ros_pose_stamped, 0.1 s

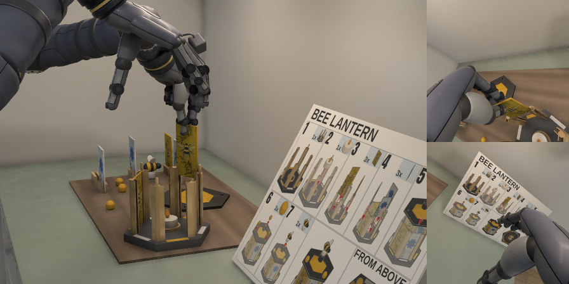R 554 -279 314, 0 0 -100, 100 0 0, 96, tips 15 -12 123, 21 106 124, 4 106 125, -13 107 122, -28 104 102. L 669 46 205, 3 3 -100, -72 -69 -4, 0, tips 14 -39 125, 23 -51 126, 6 -54 125, -10 -43 56, -22 -42 51. Camera 386 -1223 470, 25 94 -22, 97 -26 -1
right_pose: {position: {x: 0.5542, y: -0.2791, z: 0.3143}, orientation: {x: -0.707, y: -0.707, z: 0.000, w: 0.000}}
right_gripper: {position: 0.0960}
right_thumb: {thumb_x: 0.0149, thumb_y: -0.0120, thumb_z: 0.1231}
right_index: {index_x: 0.0211, index_y: 0.1056, index_z: 0.1242}
right_middle: {middle_x: 0.0039, middle_y: 0.1063, middle_z: 0.1253}
right_ring: {ring_x: -0.0125, ring_y: 0.1067, ring_z: 0.1216}
right_little: {little_x: -0.0281, little_y: 0.1043, little_z: 0.1022}
left_pose: {position: {x: 0.6692, y: 0.0457, z: 0.2053}, orientation: {x: -0.919, y: 0.395, z: -0.006, w: 0.020}}
left_gripper: {position: 0.0000}
left_thumb: {thumb_x: 0.0143, thumb_y: -0.0393, thumb_z: 0.1247}
left_index: {index_x: 0.0235, index_y: -0.0513, index_z: 0.1260}
left_middle: {middle_x: 0.0055, middle_y: -0.0542, middle_z: 0.1246}
left_ring: {ring_x: -0.0099, ring_y: -0.0433, ring_z: 0.0557}
left_little: {little_x: -0.0218, little_y: -0.0417, little_z: 0.0505}

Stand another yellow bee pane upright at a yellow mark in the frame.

right_pose: {position: {x: 0.5543, y: -0.2794, z: 0.3142}, orientation: {x: -0.707, y: -0.707, z: 0.000, w: 0.000}}
left_pose: {position: {x: 0.6694, y: 0.0456, z: 0.1893}, orientation: {x: -0.919, y: 0.395, z: -0.006, w: 0.020}}
left_gripper: {position: 0.0005}
left_thumb: {thumb_x: 0.0165, thumb_y: -0.0525, thumb_z: 0.1202}
left_index: {index_x: 0.0226, index_y: -0.0469, index_z: 0.1240}
left_middle: {middle_x: 0.0058, middle_y: -0.0489, middle_z: 0.1228}
left_ring: {ring_x: -0.0103, ring_y: -0.0428, ring_z: 0.0560}
left_little: {little_x: -0.0210, little_y: -0.0409, little_z: 0.0512}
